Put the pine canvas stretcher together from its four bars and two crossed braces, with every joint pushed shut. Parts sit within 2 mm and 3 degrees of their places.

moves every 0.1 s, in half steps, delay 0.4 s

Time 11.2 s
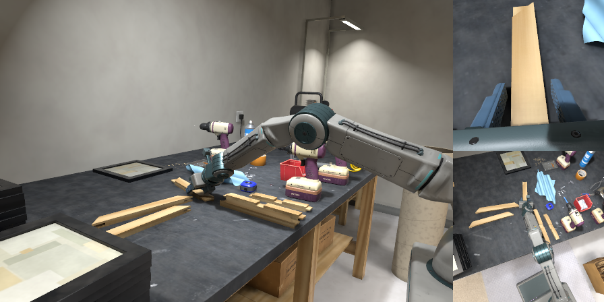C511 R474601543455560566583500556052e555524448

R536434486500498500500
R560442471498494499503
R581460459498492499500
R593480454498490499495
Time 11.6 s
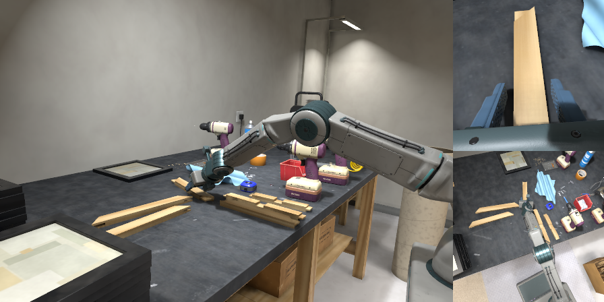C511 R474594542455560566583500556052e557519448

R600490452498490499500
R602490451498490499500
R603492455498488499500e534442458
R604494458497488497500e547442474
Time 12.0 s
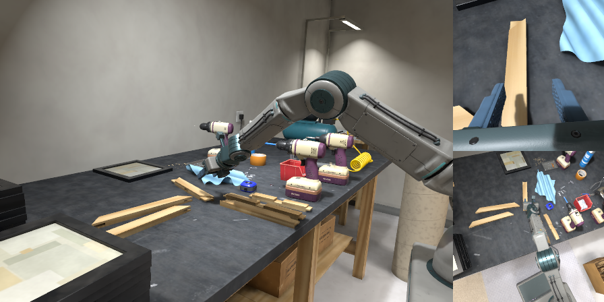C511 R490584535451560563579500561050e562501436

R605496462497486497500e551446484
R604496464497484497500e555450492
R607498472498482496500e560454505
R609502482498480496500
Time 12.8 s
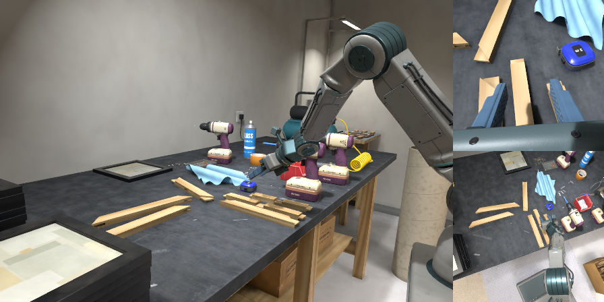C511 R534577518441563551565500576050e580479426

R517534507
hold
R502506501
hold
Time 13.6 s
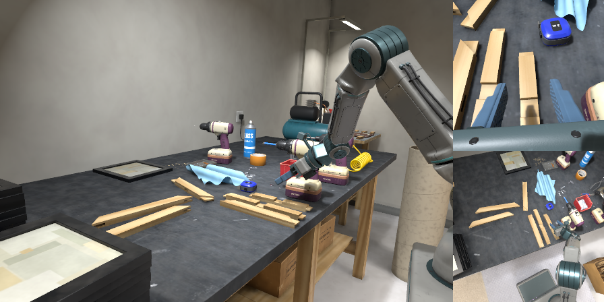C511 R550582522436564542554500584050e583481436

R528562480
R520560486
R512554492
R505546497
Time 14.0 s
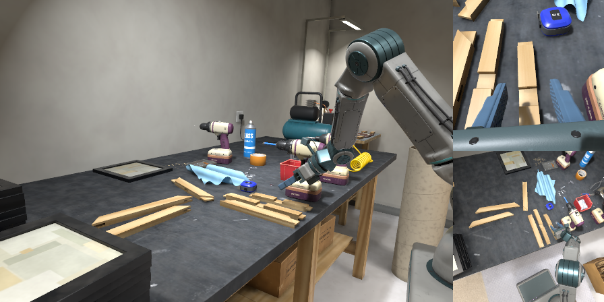C511 R555588519436564542554500584050e581483439

R501538498
R500524500
hold
hold
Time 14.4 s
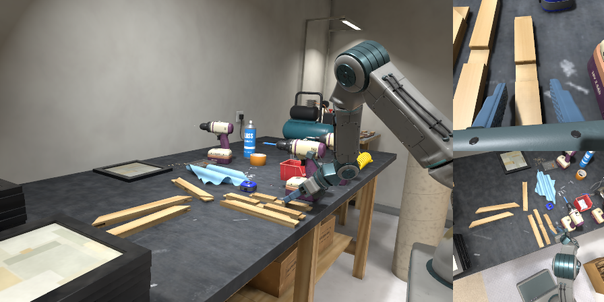C511 R558598517436564542554500584050e577490444

R500508500500500500460
R500508500500500500460
R500508500500500500460
R500508500500502500490
R500508500500502500490
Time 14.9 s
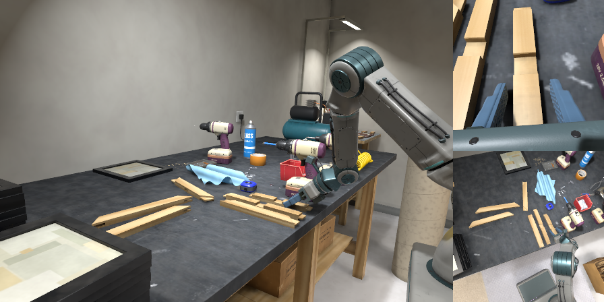C511 R558600517436564542554500584050e576491445

R500508500500500500490
hold
hold
hold
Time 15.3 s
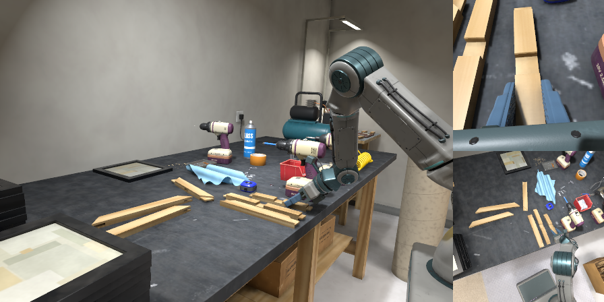C511 R558600517436564542555500584029e576491445

hold
R500484500
R498460496
R483448480
R467454465
R456474456
R458494457
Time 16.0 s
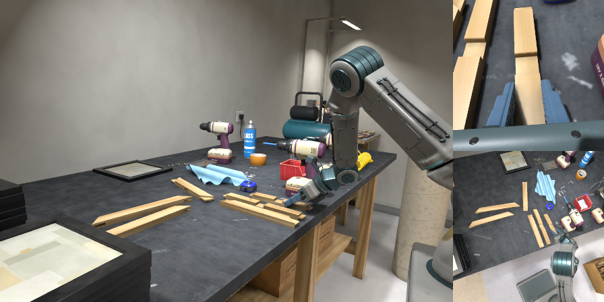C511 R558597517436564542555500584029e579487442

R473506471
hold
R500506500499498502500
hold
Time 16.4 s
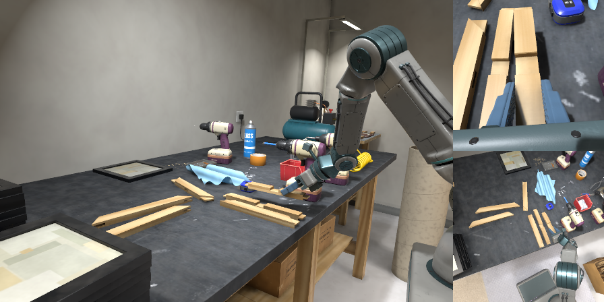C511 R551588509436564542554499584029e582480431

R500508500500500500500
R500508500
hold
R495508496
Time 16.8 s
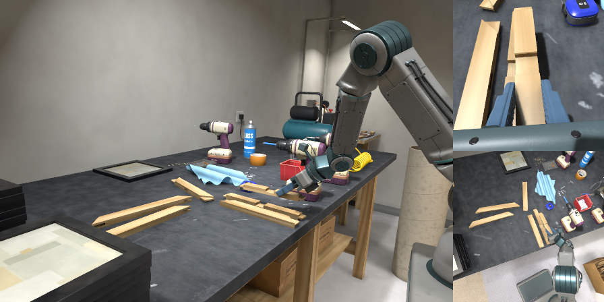C511 R548588507435564541554500584029e582480430

R473508473
R448508447
R432508429
R426508424500498500500
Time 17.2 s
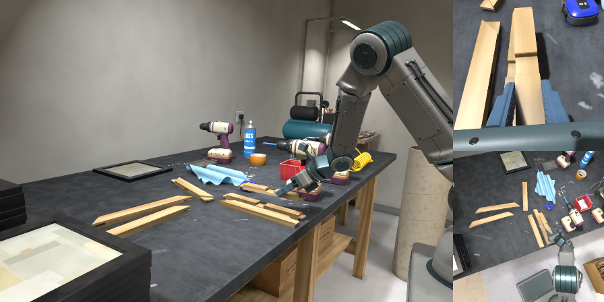C511 R548588507436564542554500584029e582479430

R423508421
R424508420
R424506420500498503500
R423506421
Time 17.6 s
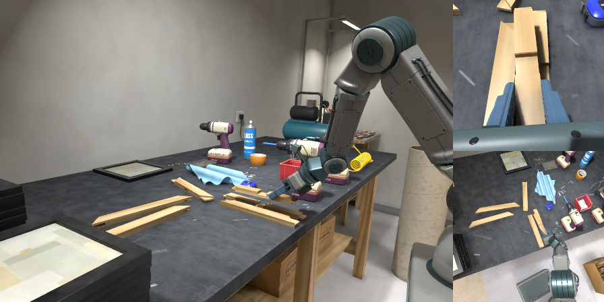C511 R537588495436564542554500584029e580478420

R424508423
R424508420500498500500
R424508420
R424508423
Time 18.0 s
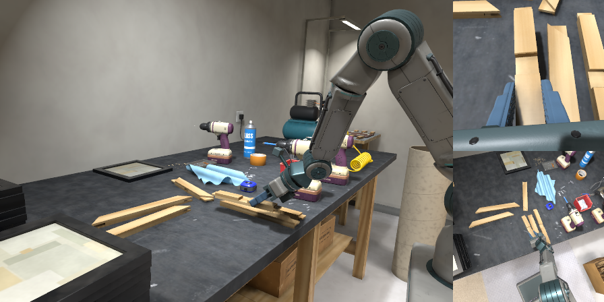C511 R521588479435564541553500585029e577478407

R429518427
R436530433500498500500
R456546456
R479556479
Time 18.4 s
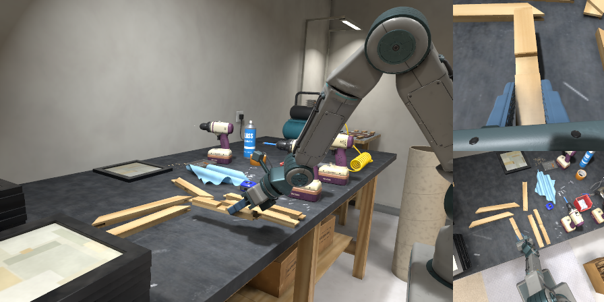C511 R504588462435564540552500585029e573481393

R492554493
R498544499
R500528500
hold
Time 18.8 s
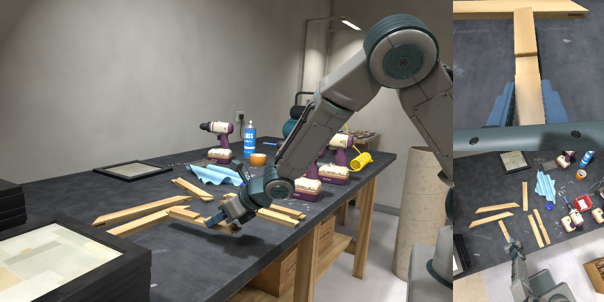C511 R493594450435564540552499586029e566489384

hold
R502508501500500500515
hold
hold
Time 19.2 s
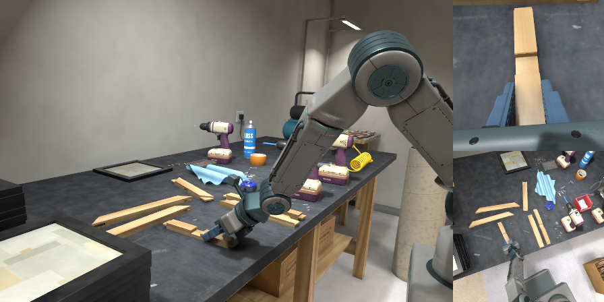C511 R492601450434564540551499586029e562493383

hold
R500502500
R503478505
R507456517
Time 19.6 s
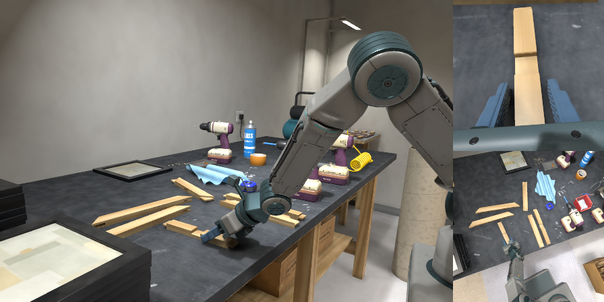C511 R493601450434564540551499586044e562493383

R519458551500502500500
R528472586500504500503
R532488603500506500500
R534496604500504500497
R535500603500504500500
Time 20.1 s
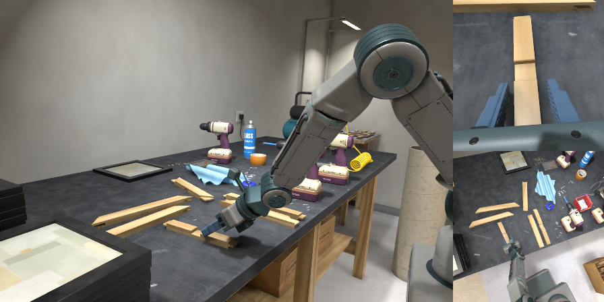C511 R493593452434564540551499586044e568487388

R535500605500504500500
R535500605500504500500e512496583
R535498605500504500500
R535498605500504500500
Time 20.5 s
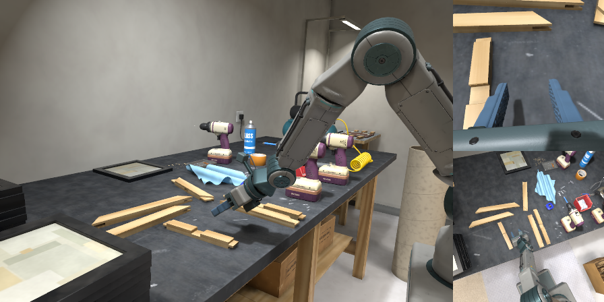C511 R500589474436564542554499584043e569484404

R536500604500504500500
R535500600500504500500
R533500596500504500500
R528502580500504500500
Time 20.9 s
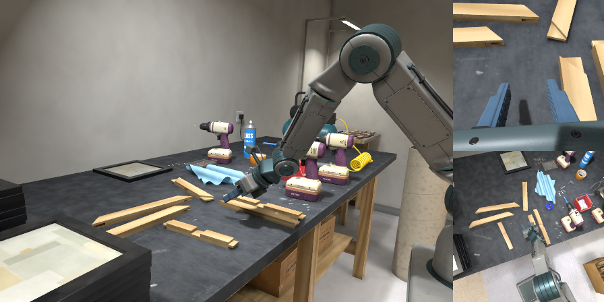C511 R508588496437564544557500582043e572484421

R521502564500504500500
R512504535
R505506512
hold
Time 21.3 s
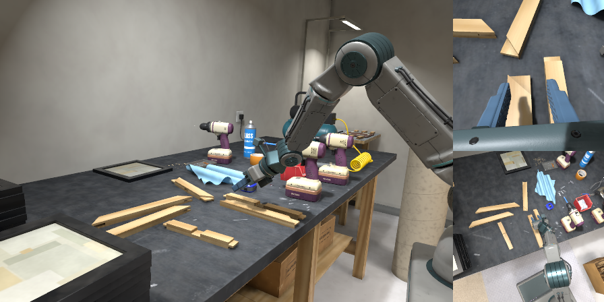C511 R515586517438564546559500580043e575486434

hold
R481520513
R465532525
R455544533
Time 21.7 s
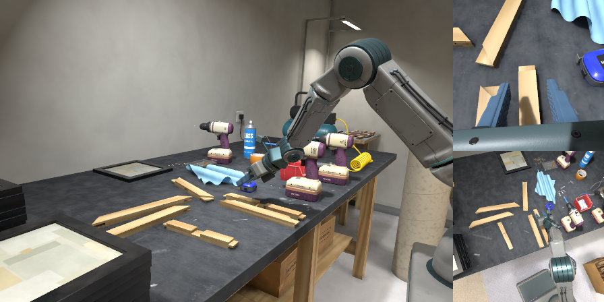C511 R517586524439564546560500580043e576487437

R460546534
R469546523
R481546513
R492542506
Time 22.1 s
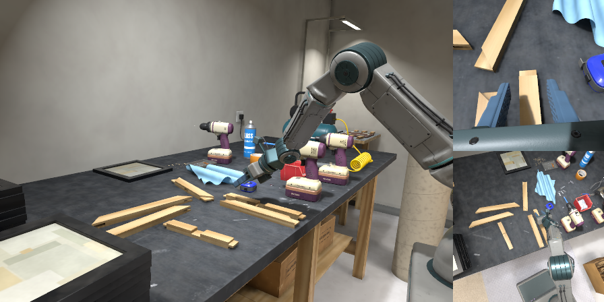C511 R512589527439564546560500580043e572493441

R497536503
R500524500
hold
R501508498
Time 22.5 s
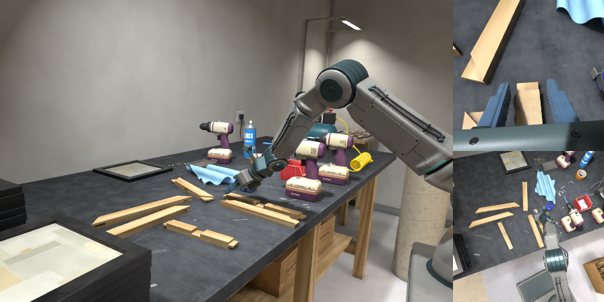C511 R506598531439564546560500580043e567500445

R500508500500500500497
R500508500
R500508500500500500497
hold
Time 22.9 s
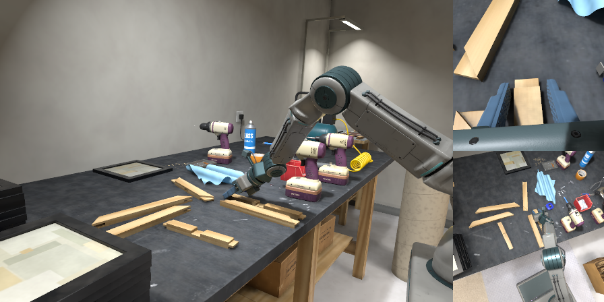C511 R506600532439564546561500580043e566502445

R500508500500500500497
hold
R500508500500500500497
hold
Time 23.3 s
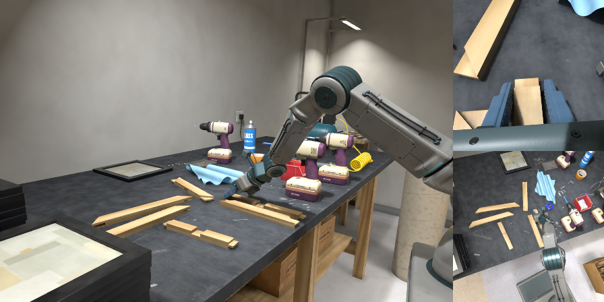C511 R506600532439564546561500580037e566502445

R500508500500500500497
hold
R501508498500500500497
hold
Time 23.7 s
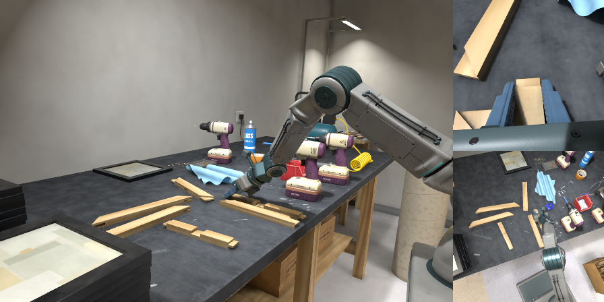C511 R506601532439564546561500580030e566502445

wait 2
R501482498497502495500
R503454500492502491500
R504436501492500491508
R504436501492500491500e539458495
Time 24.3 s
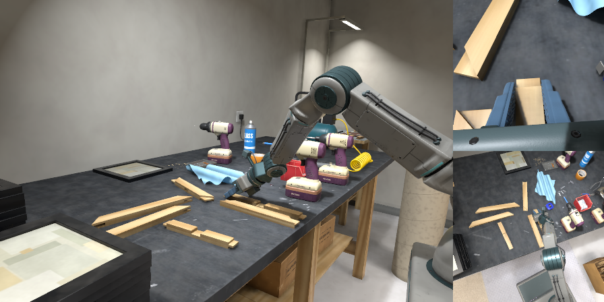C511 R506601532439564546561500580030e566502445

R501434498492500491500e499474459
R500424494492498488500e476484439
R504416493489500485500
R510412495488502484500
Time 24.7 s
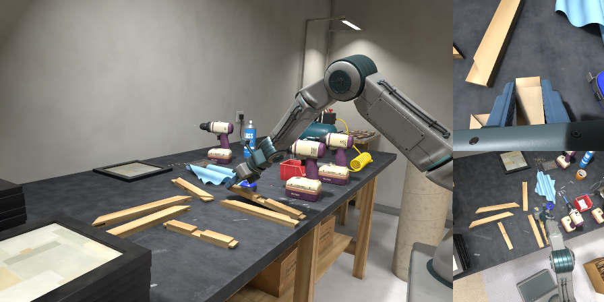C511 R507588532444570543561500579030e575492446

R511412494488502484500
R511412491488500484500
R512412489488500484500
R512412489489500485500
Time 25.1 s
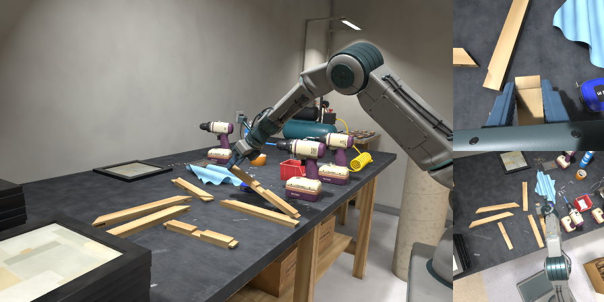C511 R508569531451579537561500579030e571489434

R508414494492500488500
R496416507497500497500
R484426521505500507500
R472448534513498519500
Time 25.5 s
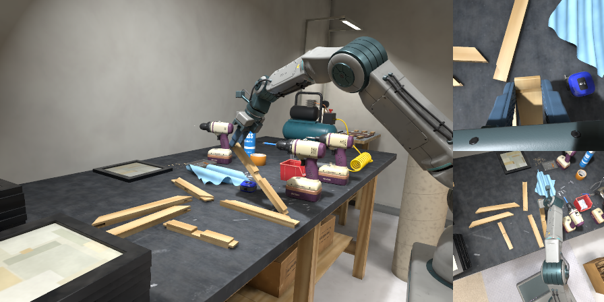C511 R510548529461587531561500579030e571488431

R463466542519498527500
R460478545522498530500
R462484544525500530500
R462492544523500531500
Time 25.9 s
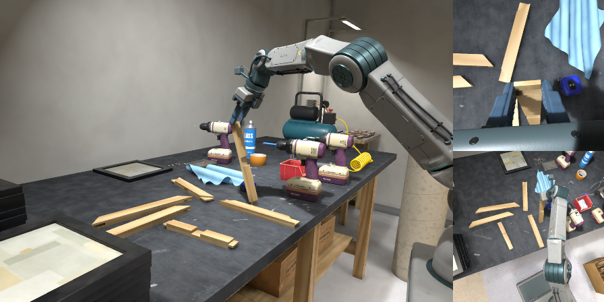C511 R507531533457584533561500579030e573488435

R460498542522500530500
R463506545522500530500
R462510544523500528500
R463512542523500528500
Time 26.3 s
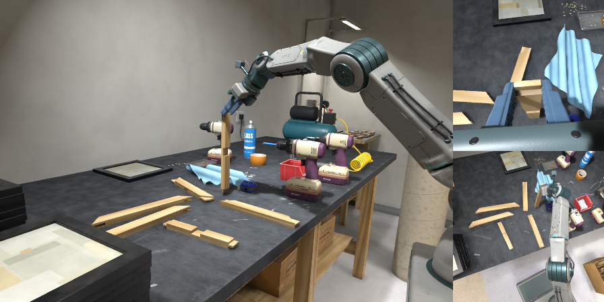C511 R499526542441567545560500580030e574488437

R469512539520500526500
R485512524511500515500
R496510507503500505500
hold
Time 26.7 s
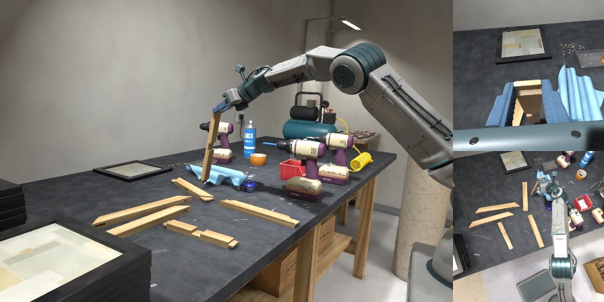C511 R491526551429545554560500580030e576490443

hold
hold
hold
hold
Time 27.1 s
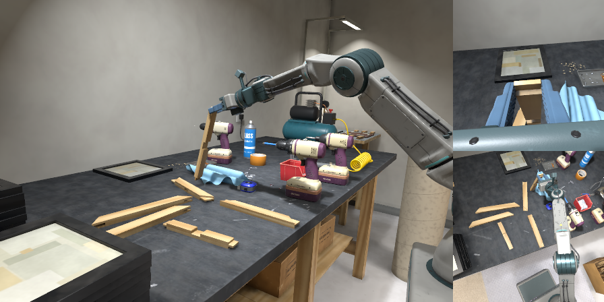C511 R488526554426538556560500580030e577491447

hold
hold
hold
R522520484
R545532470
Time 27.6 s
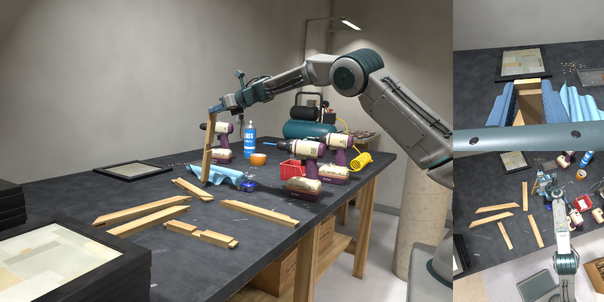C511 R488526554426538556560500580030e577491446

R568528453
R577522443
R581522438498500499500
R582526437497500497500
R584534438495500493500
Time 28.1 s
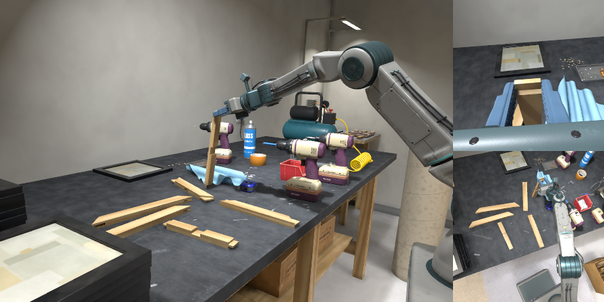C511 R497530549426537556560500580030e584484443

R583540439495500493500
R580544440494500492500
R578552441494498492500
R576560444494498492500
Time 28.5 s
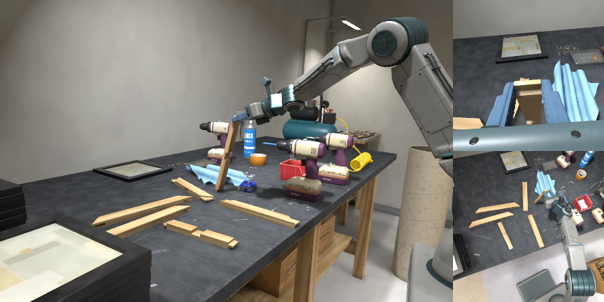C511 R514533535427539556561500579030e595473432

R572568446494500492500
R563578452492500491500
R554588460492500491500
R539602471492500491500
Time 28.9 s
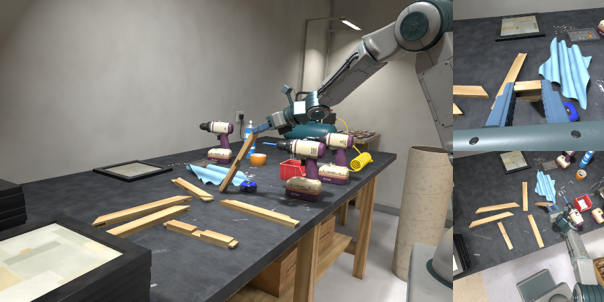C511 R531542522429545554560500580030e605467425

R524610481492498491500
R516614488492498491500
R512616492492500491500
R509614492494500489500
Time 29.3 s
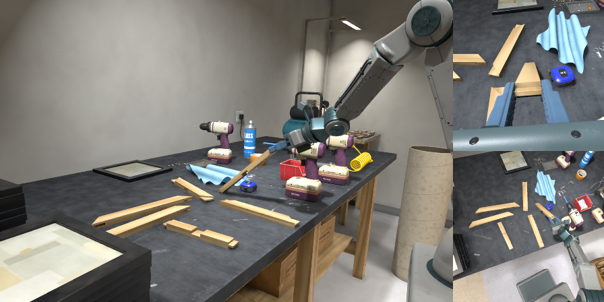C511 R543558513432551552561500579030e605467424

R509610492495500490500
R509598492494500492500
R508582494495500493500
R505562497497500495500
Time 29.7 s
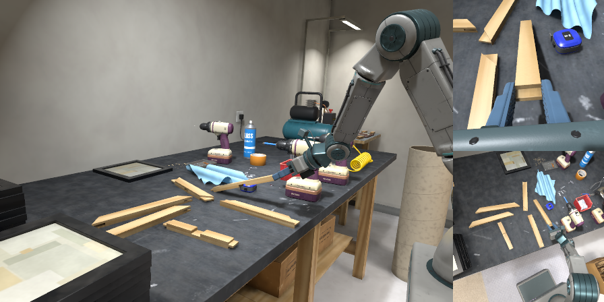C511 R546581511435559549560500580030e592475433

R505548497
R504530498498500499500
R501516498
hold
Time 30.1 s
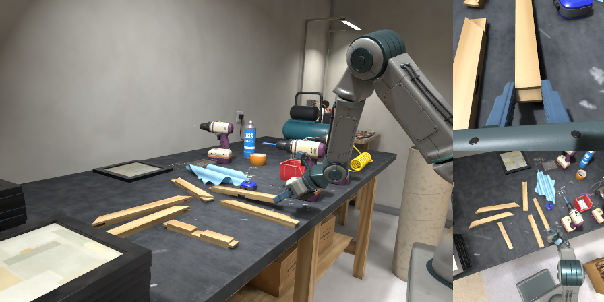C511 R547598510438564547560500580030e582484439

hold
R500508500500500500514
hold
hold
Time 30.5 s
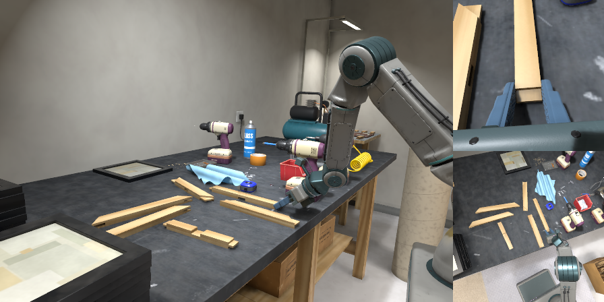C511 R548600509439564546560500580030e580485441

hold
R500492500
R499468502498500499500
R486456509492500493500
R469464520486500482500
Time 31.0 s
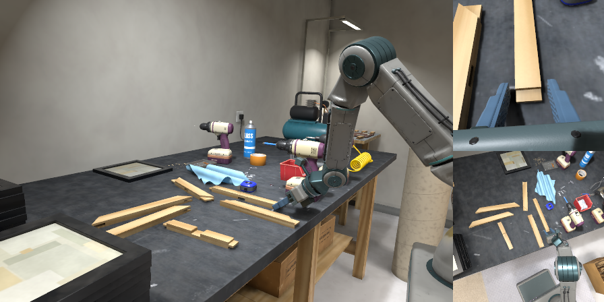C511 R548600509439564546560500580044e580485441

R457480534484500478506
R456490538487500481500
R456494538489502485500
R449494540494502489500e483518517
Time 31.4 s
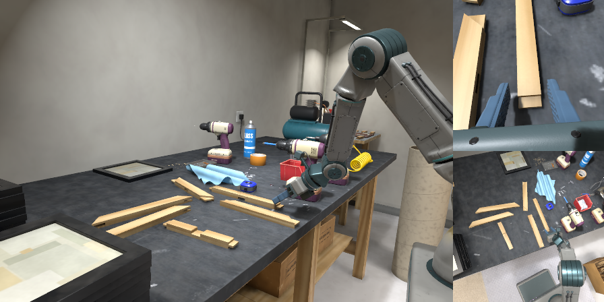C511 R546593511441568544560501580044e587479437

R434492548
R423492552503500503500
R423488557511500515500
R428486554516500524500
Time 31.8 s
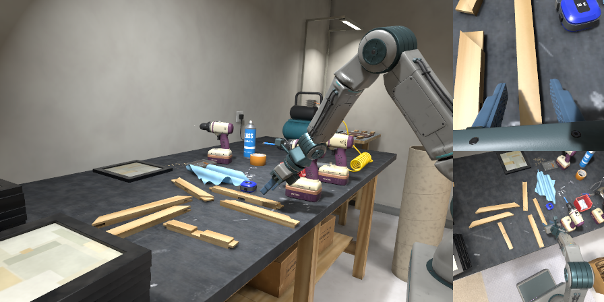C511 R536589519451579537561500580050e589480441

R441488546517500526500
R457494531515500519500
R478500516509500511500
hold
